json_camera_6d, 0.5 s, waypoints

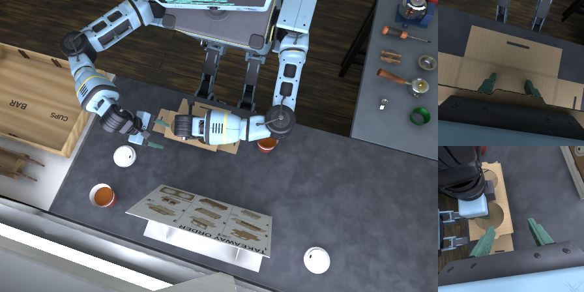R -206 -38 1206, 61 24 76, -28 96 -8, 70. L -79 -83 1295, 16 -8 98, 95 27 -14, 60. Base. Camera 1198, -4 -35 -94
{"right": {"position": [-0.206, -0.038, 1.206], "rotation": [0.744, 0.163, -0.648, -0.277, 0.958, -0.077], "gripper": 0.070}, "left": {"position": [-0.079, -0.083, 1.295], "rotation": [0.255, -0.960, -0.116, 0.953, 0.269, -0.137], "gripper": 0.060}, "base": [0.000, 0.000, 0.000]}

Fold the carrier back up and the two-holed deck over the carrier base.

{"right": {"position": [-0.195, -0.060, 1.246], "rotation": [0.747, 0.161, -0.644, -0.275, 0.958, -0.079], "gripper": 0.070}, "left": {"position": [-0.079, -0.079, 1.302], "rotation": [0.263, -0.960, -0.101, 0.952, 0.275, -0.136], "gripper": 0.060}, "base": [0.000, 0.000, 0.000]}
